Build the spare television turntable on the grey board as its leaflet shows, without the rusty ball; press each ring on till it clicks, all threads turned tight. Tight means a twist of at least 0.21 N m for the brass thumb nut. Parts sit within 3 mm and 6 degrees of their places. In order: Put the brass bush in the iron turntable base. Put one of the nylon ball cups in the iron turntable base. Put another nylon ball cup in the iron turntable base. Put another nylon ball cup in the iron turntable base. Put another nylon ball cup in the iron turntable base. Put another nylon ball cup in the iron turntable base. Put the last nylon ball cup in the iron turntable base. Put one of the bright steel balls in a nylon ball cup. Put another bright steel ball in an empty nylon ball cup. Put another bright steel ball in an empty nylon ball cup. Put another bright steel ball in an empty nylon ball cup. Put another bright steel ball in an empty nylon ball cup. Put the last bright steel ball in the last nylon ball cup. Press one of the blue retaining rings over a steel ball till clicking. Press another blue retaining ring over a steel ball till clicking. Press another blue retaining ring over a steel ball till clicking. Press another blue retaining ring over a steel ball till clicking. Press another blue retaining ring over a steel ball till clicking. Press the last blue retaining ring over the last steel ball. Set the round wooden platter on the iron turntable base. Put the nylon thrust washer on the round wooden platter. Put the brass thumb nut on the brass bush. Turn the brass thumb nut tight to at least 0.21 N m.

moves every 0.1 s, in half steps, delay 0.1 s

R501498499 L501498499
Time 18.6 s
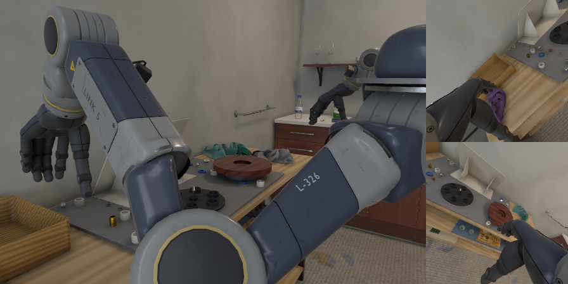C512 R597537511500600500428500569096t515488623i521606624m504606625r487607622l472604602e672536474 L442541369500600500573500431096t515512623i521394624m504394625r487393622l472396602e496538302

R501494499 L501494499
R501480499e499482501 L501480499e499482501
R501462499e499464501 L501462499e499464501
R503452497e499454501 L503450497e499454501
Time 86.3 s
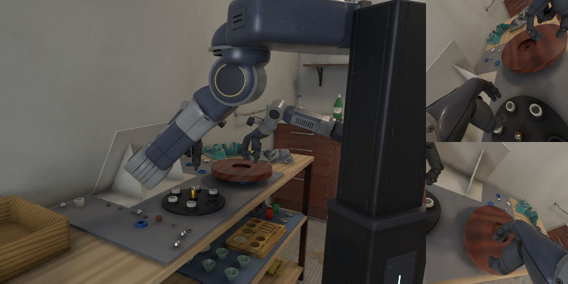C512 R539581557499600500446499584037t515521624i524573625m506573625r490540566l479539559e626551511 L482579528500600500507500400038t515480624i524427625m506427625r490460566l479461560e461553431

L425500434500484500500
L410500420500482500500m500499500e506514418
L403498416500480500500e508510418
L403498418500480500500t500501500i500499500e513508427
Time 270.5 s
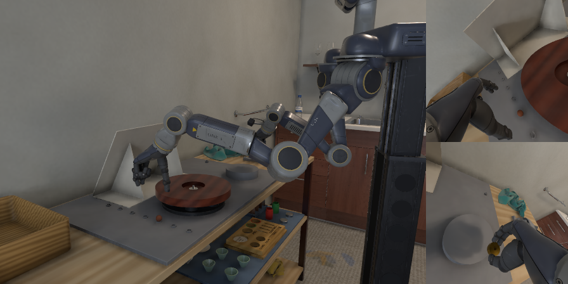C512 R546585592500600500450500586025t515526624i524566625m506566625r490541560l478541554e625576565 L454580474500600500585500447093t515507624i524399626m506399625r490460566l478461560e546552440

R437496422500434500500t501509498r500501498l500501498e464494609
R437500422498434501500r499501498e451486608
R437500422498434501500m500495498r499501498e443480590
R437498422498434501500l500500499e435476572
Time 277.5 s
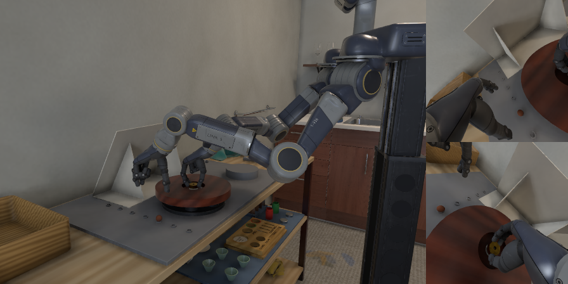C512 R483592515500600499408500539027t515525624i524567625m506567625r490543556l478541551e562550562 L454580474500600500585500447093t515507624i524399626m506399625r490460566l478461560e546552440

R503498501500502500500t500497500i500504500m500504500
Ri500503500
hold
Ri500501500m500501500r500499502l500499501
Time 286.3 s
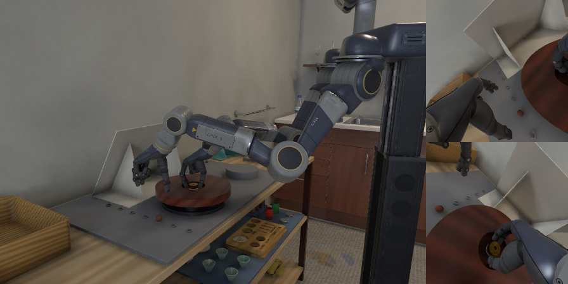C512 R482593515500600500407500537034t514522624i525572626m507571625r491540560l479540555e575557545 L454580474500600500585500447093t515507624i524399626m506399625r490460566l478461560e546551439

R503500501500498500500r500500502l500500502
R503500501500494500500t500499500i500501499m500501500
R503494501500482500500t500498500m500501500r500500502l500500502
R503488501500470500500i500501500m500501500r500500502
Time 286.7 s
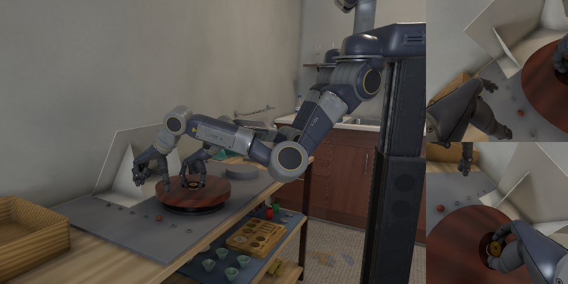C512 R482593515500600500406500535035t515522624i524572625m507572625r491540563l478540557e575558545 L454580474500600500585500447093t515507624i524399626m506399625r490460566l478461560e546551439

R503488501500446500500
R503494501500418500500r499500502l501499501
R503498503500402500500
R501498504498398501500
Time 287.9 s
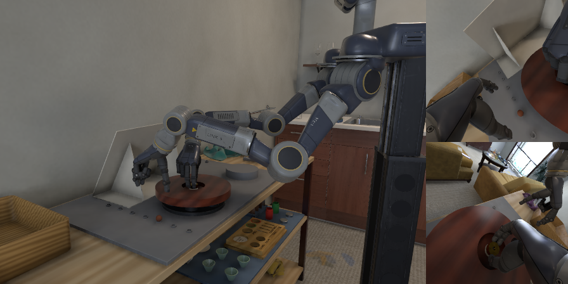C512 R482592515501600501485501401027t515525624i524568626m507567625r490540566l479539560e557541558 L454580474500600500585500447093t515507624i524399626m506399625r490460566l478461560e546551439

R505504503498512501500t500505499i499496499m500498499r500501499
R506502504500542500500t501512497i499494498m500496498r500500497l500500498
R505500503500564500500t502515496i499493498m499494498l501500497
R505500503500576500500r500500497
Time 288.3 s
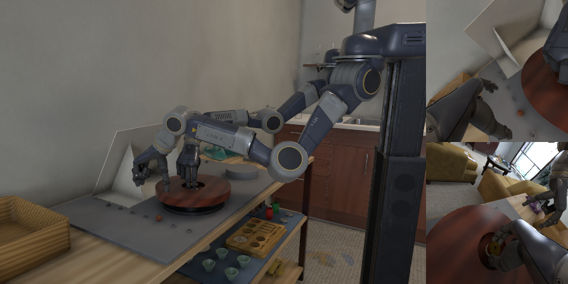C512 R482593515501600500475501403025t514526624i524566625m507566625r490540564l479539558e562548559 L454580474500600500585500447093t515507624i524399626m506399625r490460566l478461560e546551439

R504498501500588500500t503513497i499492498m500493498r500500497l501501497
R504498499500598500500r500500497e560552476
R504498499500602500500r500500497l500500498e555538450
R504500501502602499500t504513497r500501497l500500498
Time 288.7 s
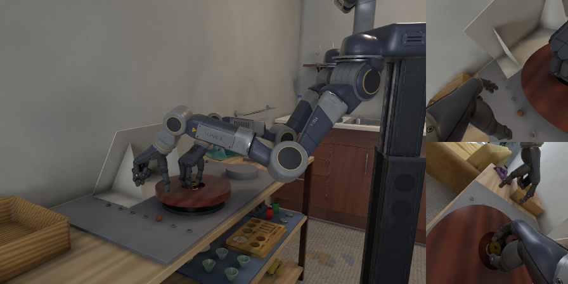C512 R482593515501600500425500434024t513527624i524566625m506565625r490540561l479540555e572558557 L454580474500600500585500447093t515507624i524399626m506399625r490460566l478461560e546551439

R504500499502602499500
R504500499502602499500i498492498r500501498l500501498
R504498499502590499500t502507499i499496499m500497499r500500499l500500499
R504498499503564501500t500501500i500499500m500499500r500500501l500500501
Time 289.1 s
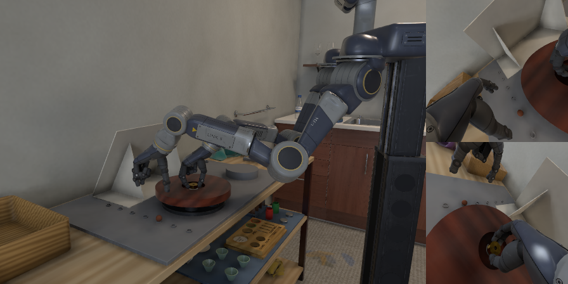C512 R482593515501600499401501513024t513527624i524566625m506565625r490541558l478540552e577559545 L454580474500600500585500447093t515507624i524399626m506399625r490460566l478461560e546551439

R504498499503538501500t500499500i500501500m500501500
R502498499500516500500t501498500i500503500m500503500r500500501
Rt501497500i500504500m500504500
Rt501497500i500504500
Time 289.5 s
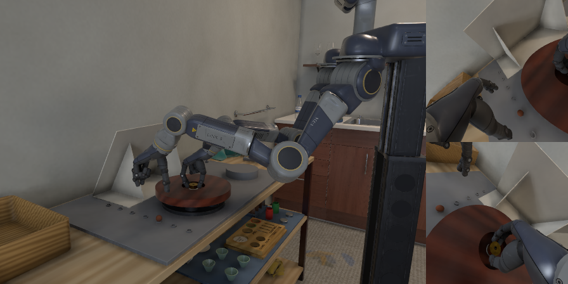C512 R482593515500600499407500537029t513525624i524568625m506568625r490540559l478540554e576558543 L454580474500600500585500447093t515507624i524399626m506399625r490460566l478461560e546551439

R503500501502500499500m500503500r500500502l500500501
Rt501499500r500500504l501499503
Rr500500504l501498503
R503496501500498500500i499500500m500501500r500500504l501499503
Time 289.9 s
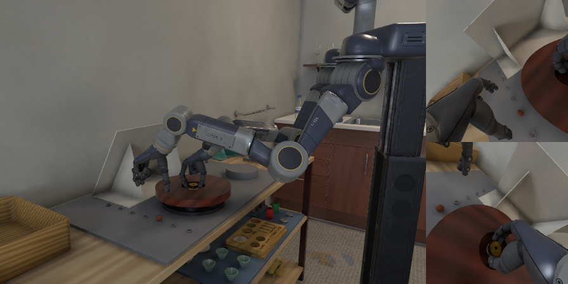C512 R482594515500600500407500537034t514522624i524571625m507571625r490540562l479539556e576557543 L454580474500600500585500447093t515507624i524399626m506399625r490460566l478461560e546551439

R503496501500494500500t501500500r500500502
R503494501498488501500t501498500i500502500m500502500r500500502
R503490501498476501500r500500502l500500501
R503488503500454500500i500501500
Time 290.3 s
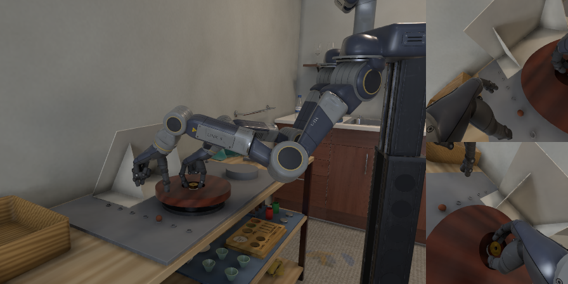C512 R482593515500600500405500532035t515522624i524572625m507572625r490540565l479538558e576558543 L454580474500600500585500447093t515507624i524399626m506399625r490460566l478461560e546551439

R503494503500426500500
R503496503500406500500l500501501
R503498503500398500500
R503498501498396501500
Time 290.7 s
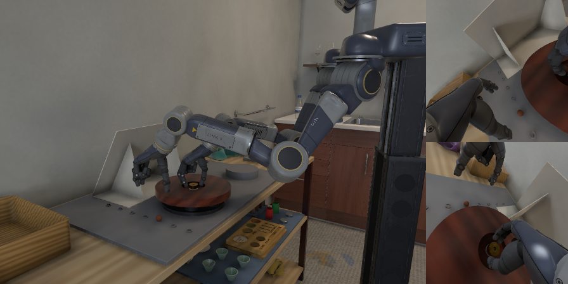C512 R483592515501600501404501472038t515520624i524573625m507573625r490540566l479539559e576561552 L454580474500600500585500447093t515507624i524399626m506399625r490460566l478461560e546551439

R502498499498394501500e452466520
R500498500498396501500t500504500i500495500m500495500
R503496501498408501500
R503496503498418501500t500504500i500495500m500495500
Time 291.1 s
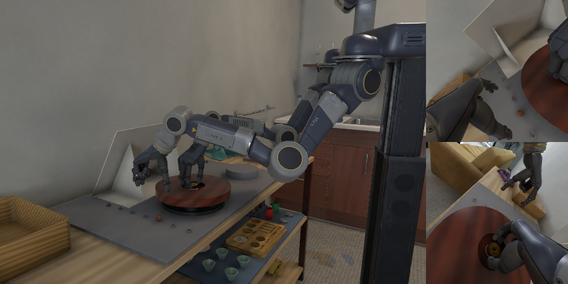C512 R482592515500600501444501417036t515521624i524572625m507572625r490540566l479539560e568555555 L454580474500600500585500447093t515507624i524399626m506399625r490460566l478461560e546552439

R504500501500430500500t500503500i500495500m500495500
R503506501500448500500t500503500i500497500
R505510503500474500500t500499500i500499500m500499500
R505506503498506501500t500505499i499498499m500499499r500500499l500500499
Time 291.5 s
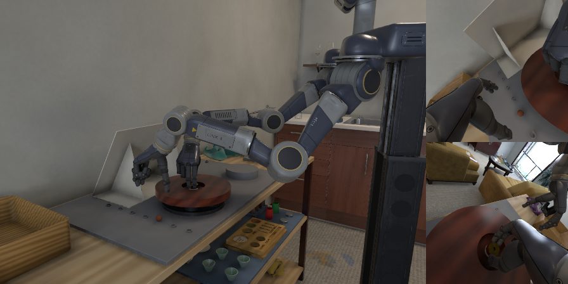C512 R482592515500600501492501400027t515524624i524566626m507566625r490540566l479539560e556539556 L454580474500600500585500447093t515507624i524399626m506399625r490460566l478461560e546552439

R505502503500536500500t501511497i499495498m500496498r500500497l500500497
R503500503500560500500t501515497i499494499m499494498l501500497
R503498501500574500500t501513497i499494499r500500497
R504498501500586500500t501513497i499493498m500493498r500500497l501501498
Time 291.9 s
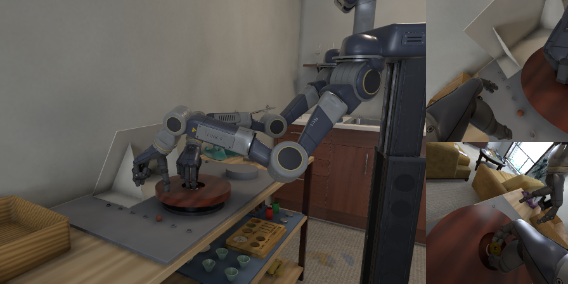C512 R482593515500600501471501404025t515526624i524566625m506566625r490540564l479539557e562548556 L454580474500600500585500447093t515507624i524399626m506399625r490460566l478461560e546552439

R504500501500596500500r500500497l500500498
R503500501500600500500r500500497l500500498e555538469
R503500501500602500500t503513497r500500497l500500498
R504500501500602500500
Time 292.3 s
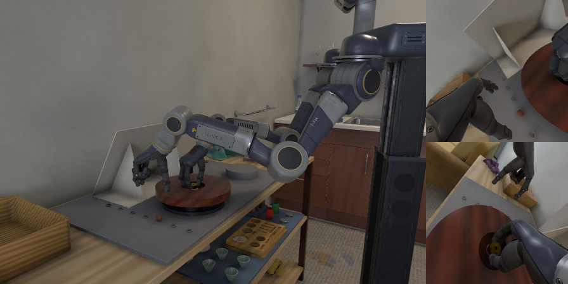C512 R482593515501600500416501446024t514526624i524565625m507566625r491540560l479540555e575560553 L454580474500600500585500447093t515507624i524399626m506399625r490460566l478461560e546551439

R504500501502602499500r500501498l500501498
R504500501502596499500t502508498i499495499m499495498
R504498499502572499500t500502500i500499500m500499500r500500501l500500501
R504498501502544499500t499499500i500501500m500501500
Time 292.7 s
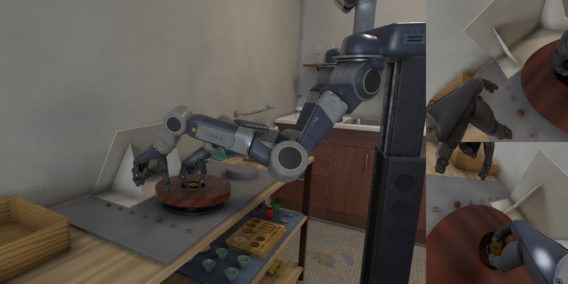C512 R482593515500600499403500524025t515526624i524566625m506566625r491541558l479541552e577558543 L454580474500600500585500447093t515507624i524399626m506399625r490460566l478461560e546551439

Rt500498500i500502500m501502500
R503500501500504500500t500497500i500503500m500503500
Rt500497500
R503498501t500499500i500503500m500503500
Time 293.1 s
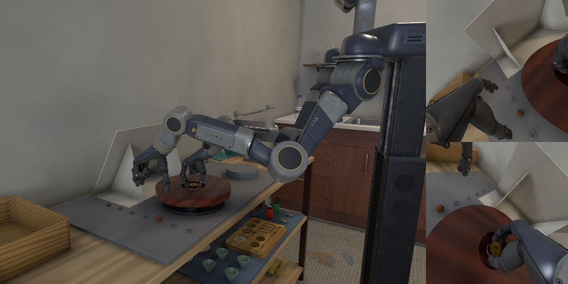C512 R482593515500600499407500536030t514524624i524568625m507569626r491540559l479540554e577557542 L454580474500600500585500447093t515507624i524399626m506399625r490460566l478461560e546551439

Rt501499500r500500502l500500502
R503498501500496500500r500500504
R503498501500488500500t501498500i500502500m500502500
R503492501500478500500r499501503l500500502
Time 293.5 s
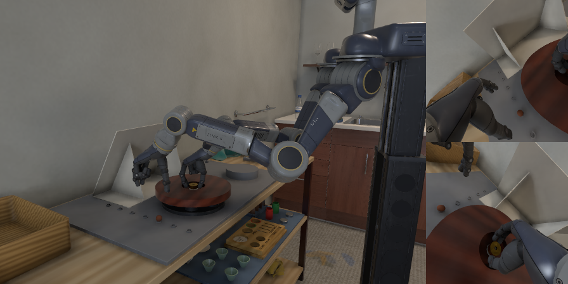C512 R482593515500600499406500534034t514522624i524571625m507572626r491540562l478540555e577557542 L454580474500600500585500447093t515507624i524399626m506399625r490460566l478461560e546551439

R503486501500460500500r499500502
R503490503500432500500i500501500r500500502l500500502
R503496503500408500500r500500502
R503500503500400500500l500500501
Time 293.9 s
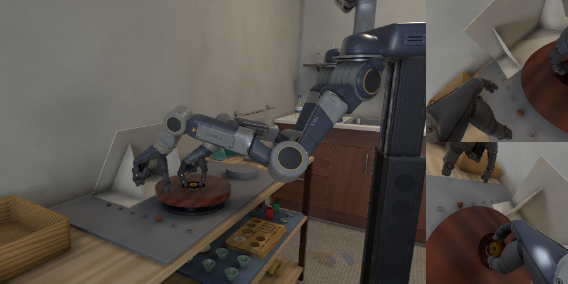C512 R483592515501600500401501485037t515521624i524573625m507573626r490540565l478540558e578561548 L454580474500600500585500447093t515507624i524399626m506399625r490460566l478461560e546551439

R503498501498398501500
R503498501498394501500l500499501
R501496502498394501500t500503501i500495500m499495500l501499501
R501496502498406501500t500504501m499494500
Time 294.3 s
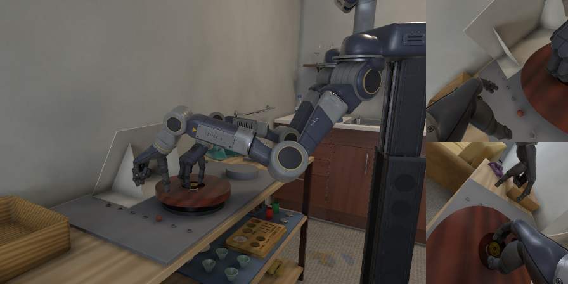C512 R483592515500600501433501426037t515521624i524573625m507573626r490540566l478539559e572558554 L454580474500600500585500447093t515507624i524399626m506399625r490460566l478461560e546551439

R503496501498418501500t500505500i500495500m500494500
R504500501499426498500m500498500
R503506501499444498500t500506499i499497500m500498499r500500499
R504508501498468501500t501511498i499496499m500496498r500500497l500500498
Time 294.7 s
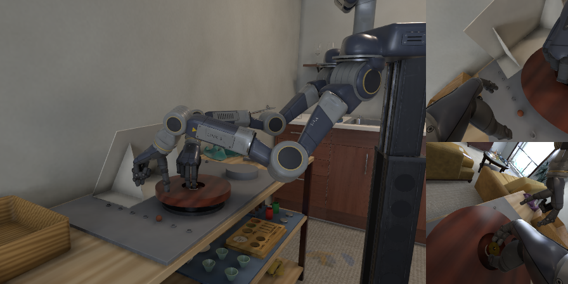C512 R482592515501600501487501401027t515525625i524567625m506567626r490540566l479539559e558543556 L454580474500600500585500447093t515507624i524399626m506399625r490460566l478461560e546551439

R504506501499500503500t501515496i499494498m500494497
R504502501500530500500t500515496m500495498r500500497l501500497
R504502501500556500500t500515496i499494499m500494499r500500497
R504502501500574500500r500500497l501501498
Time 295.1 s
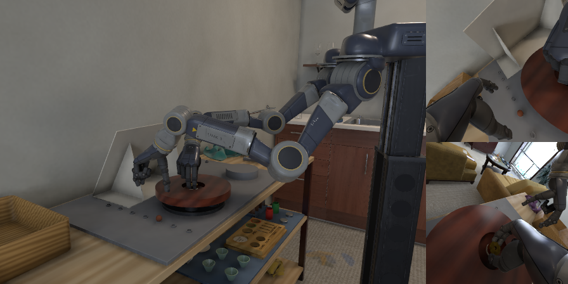C512 R482593515500600501480501402024t515527624i523566625m506566624r490540563l479539556e558542556 L454580474500600500585500447093t515507624i524399626m506399625r490460566l478461560e546551439

R504502499500584500500r500500497l500500498e565570487
R502502499500596500500r500500497l500500498
R503502501500604500500
R504502501500604500500t503515496r500501497l500501498e548530466
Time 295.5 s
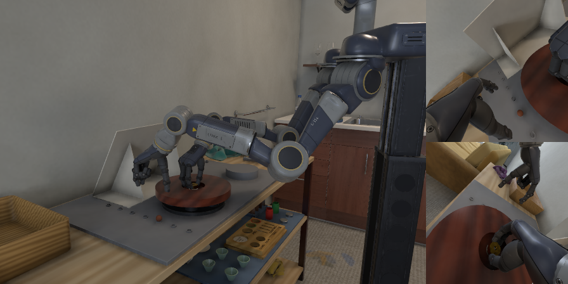C512 R482593515501600500424501435024t514527624i523565625m507566625r490540559l479540554e571557554 L455580474500600500585500447093t515507624i524399626m506399625r490460566l478461560e546551439

R504502501500602500500
R503504501500604500500
R503502501501602502500t502511498i500496499m500495498
R504502501503578501500t501504499i500499499m500498499
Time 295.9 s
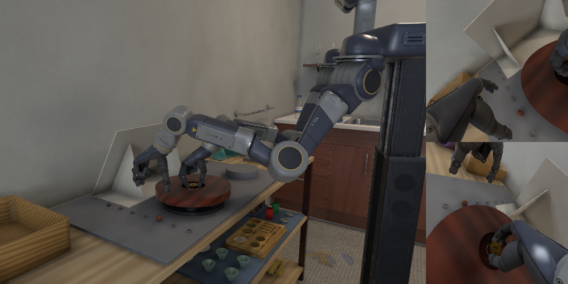C512 R482593515501600499401501514024t514527624i523565625m507566625r490541557l479540552e578560544 L455580474500600500585500447093t515507624i524399626m506399625r490460566l478461560e546551439

R503502501503550501500t500499500i500501500m500501500r500500501
R503502501501526502500t500498500i500502500m500502500
Rt500497500i500504500m500503500
Rt500496500i500504500m500504500
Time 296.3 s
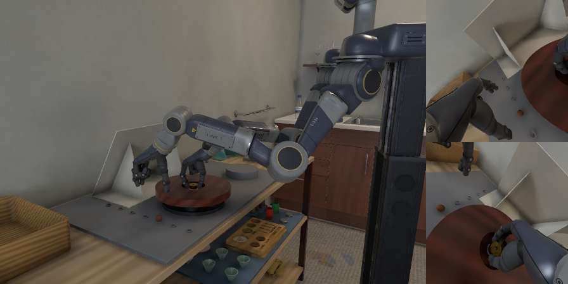C512 R482594515500600500407500536028t514525624i524567625m507568625r490541558l479541552e577557541 L454580474500600500585500447093t515507624i524399626m506399625r490460566l478461560e546551439

Rt500497500
Rt501499500i500502500r500500502l500498502
Rl500499505
Rr500499505
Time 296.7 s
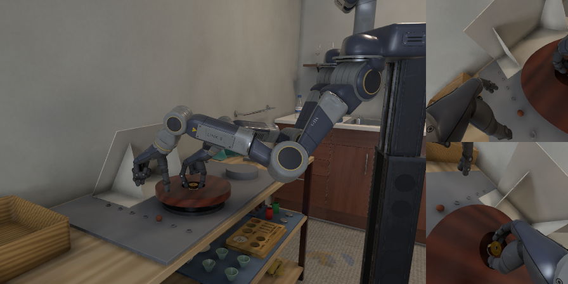C512 R482594515500600500407500537035t514522624i524571625m507572625r490541559l478539553e577557541 L454580474500600500585500447093t515507624i524399626m506399625r490460566l478461560e546551439

R503496501500496500500
R503494503500486500500t500498500i500502500m500502500r500500504l500500502
R503488503500474500500r500501503
R503488501499450498500r500500502l500500502
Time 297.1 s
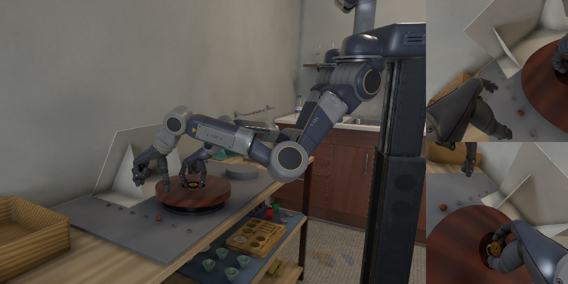C512 R483593515500600500405500530037t515521624i524572625m507573625r490540564l478539558e577558542 L454580474500600500585500447093t515507624i524399626m506399625r490460566l478461560e546551439

R503494501499422498500
R503498503498404501500r500500501l501500501
R503498503498398501500
R501498502498396501500
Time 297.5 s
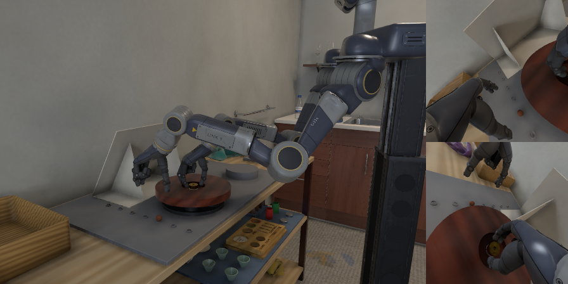C512 R483592515501600501408501461038t514520624i524573625m507574625r490540566l479539559e577561550 L454580474500600500585500447093t515507624i524399626m506399625r490460566l478461560e546551439

R501498502498394501500
R501496502498398501500t501505500i500496500m500495500
R503496501498410501500
R504498501498418501500i500496500m500495500
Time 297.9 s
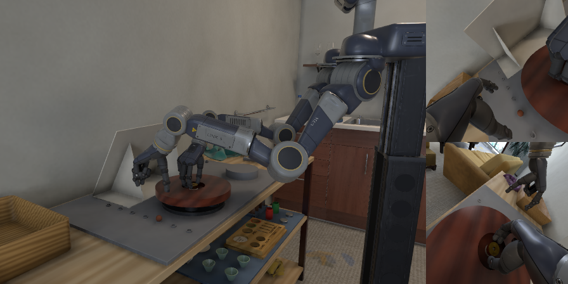C512 R482592515500600501452501412034t515523624i524571625m507571625r491540566l479539559e568554554 L454580474500600500585500447093t515507624i524399626m506399625r490460566l478461560e546551439

R503502501498432501500t500504500i500496500m500495500
R503506501498450501500t500499500i500496500
R504508501t499502500i499500500m500500499
R504504501500510500500t500508498i500499499m499499499r500500498l500500498
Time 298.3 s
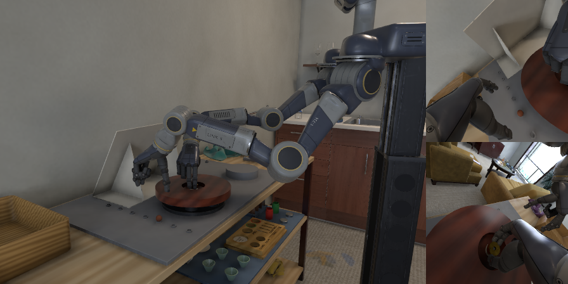C512 R482593515500600500495500400028t515523624i523567625m507566625r491540566l479539559e555538555 L454580474500600500585500447093t515507624i524399626m506399625r490460566l478461560e546552439

R505502503500540500500t501514497i500496499m499496498r500500497
R505498503500562500500t501512497i500496499l501500497
R506498500500574500500t502512497i499496499r499500497
R504498499500586500500m500495498r499500497l501500498e564562483
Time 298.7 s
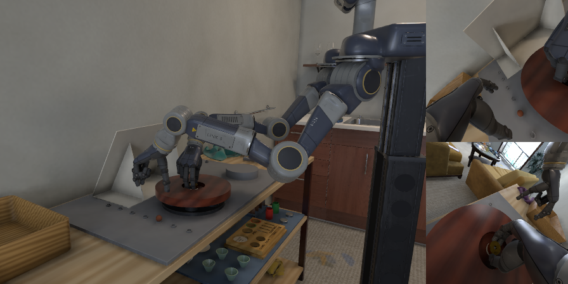C512 R482594515500600501455501410025t514527624i524567625m506566624r490540563l479539556e566552555 L454580474500600500585500447093t515507624i524399626m506399625r490460566l478461560e546552439

R504498499500598500500t503513497i499494499m500493498r500500497l500500498
R504498499500604500500r500500497l500500498
R504498499500604500500l500500498e543522463
R504500499500602500500r500501497l500501498
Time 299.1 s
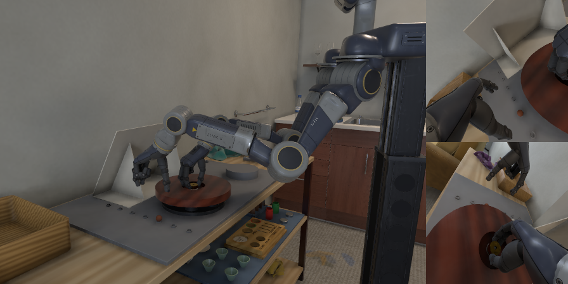C512 R483594515501600500410501456024t514527624i523566625m506565625r490540560l479539554e575560552 L454580474500600500585500447093t515507624i524399626m506399625r490460566l478461560e546551439

R504500499501600502500
R502498499501592502500t502508498i499496499m500496499r500500499
R502498499501570502500t500502500i500499500m500499500r500499501l500499501
R502498499501544502500t500499500i500501500m500501500
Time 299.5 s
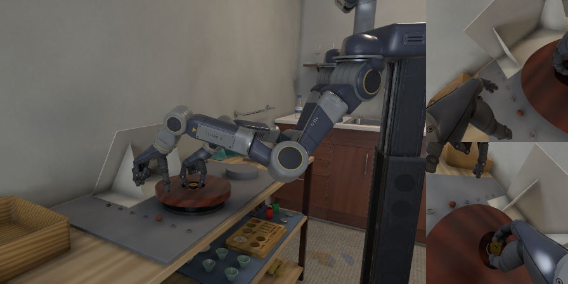C512 R483594515501600499403501524025t514526624i523566625m506566625r490540558l479540552e579560543 L454580474500600500585500447093t515507624i524399626m506399625r490460566l478461560e546551439

R502498499500522500500t500498500i500503500m500503500r500500501
Rt501497500i500504500m500503500
hold
Rm500502500r500500502l500500502
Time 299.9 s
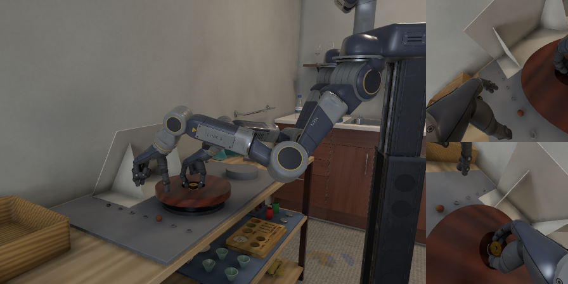C512 R482594515500600499407501537031t514523624i523570625m506569625r490540559l478539553e577557540 L454580474500600500585500447093t515507624i524399626m506399625r490460566l478461560e546551439

Rt501499500i500501500m500502500l500500503
R503498501500496500500r500500502l500500503
R503496501500488500500t501498500i500502500m500503500r500500502l500501503
R503490501500476500500r500500502l501500502
R503488501500460500500r500500502l501500502
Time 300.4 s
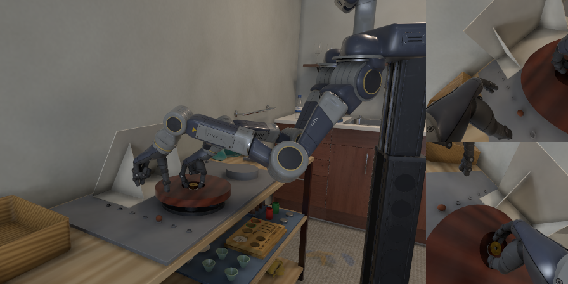C512 R483593515501600500405501531036t515521624i524572625m506572625r490540562l478540557e578558541 L454580474500600500585500447093t515507624i524399626m506399625r490460566l478461560e546551439

R503492503500432500500r500500502
R503496503500408500500r500500502l500500501
R501498504498398501500r500500502
R501498502498396501500
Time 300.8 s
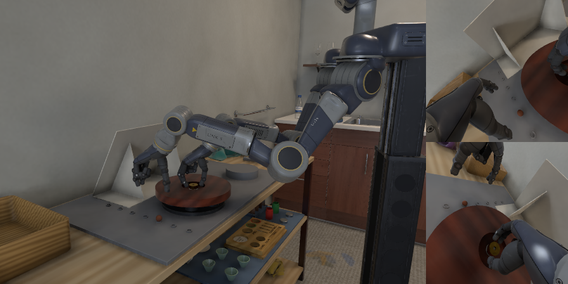C512 R483592515501600501401501486038t515521624i524573625m506573625r490540564l479539559e578561546 L454580474500600500585500447093t515507624i524399626m506399625r490460566l478461560e546551439

R501498502498394501500
R501496502498396501500t500503500i500496500m500496500
R503496501498406501500t500504500i500495500
R504496501498418501500t500504500i500495500m500496500
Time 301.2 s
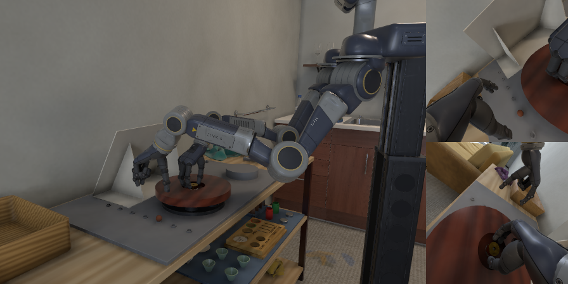C512 R482592515501600501448501415034t515522624i524571625m506571625r490540566l479539559e566552554 L454580474500600500585500447093t515507624i524399626m506399625r490460566l478461560e546551439

R504500501498428501500t500503500i500495500m501496500
R503506501498444501500t500499500m501496500
R503508501500464500500t500503500i500499500m500500499
R503506501500496500500t501508498i500498499m500499499r500501498l500500498
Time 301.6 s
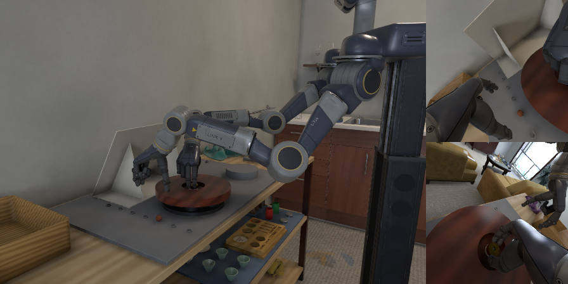C512 R482593515500600500490500401028t515524624i524566625m507567625r490540566l479539559e556540555 L454580474500600500585500447093t515507624i524399626m506399625r490460566l478461560e546551439

R505502503500528500500t501513497i499495498m499497498r500500497
R507500502500554500500l501500497
R506498500500572500500t502512497i499493498m500496499r500500497
R504498501500584500500r500500497l501501498e565568485
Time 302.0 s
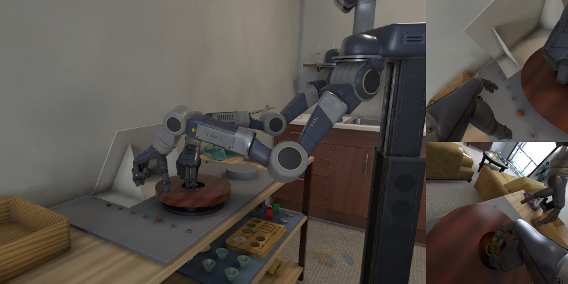C512 R482594515500600501468501405024t513527623i523566625m506565623r491540563l479539557e564550555 L454580474500600500585500447093t515507624i524399626m506399625r490460566l478461560e546552439

R504500499500594500500l500500498
R504498499500602500500m500496499r499500497l500500498
R504498499500602500500t504512497l500500498e550530467
R504500499501602502500
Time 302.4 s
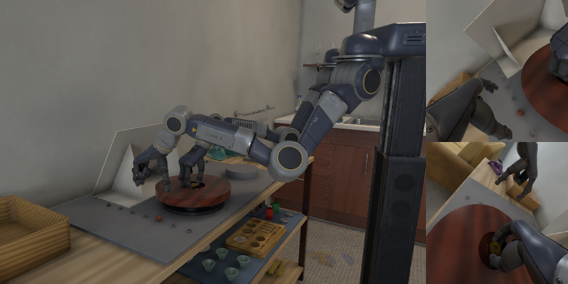C512 R482594515501600501419501441023t513527623i524566625m506565624r490540560l479540554e574559552 L454580474500600500585500447093t515507624i524399626m506399625r490460566l478461560e546551439

R504500499501602502500t505512498r500501498l500501498
R504498499501600502500t504510498i499494499m500497499
R504498499501580502500t502504500i500497500m500499500r500501500l501500500
R501498497501554502500t500499500i500500499m500501500r500499501l500499501
